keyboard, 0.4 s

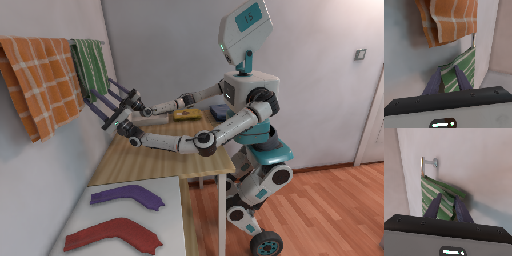R -459 180 1062, -63 -73 -25, -74 67 -9, 42. L -431 183 806, -67 -74 10, 74 -66 9, 42. Base. Camera 1322, -2 40 92, 100 6 0

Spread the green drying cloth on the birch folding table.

R> a6 f6 s1 x10 L> a6 f6 x18
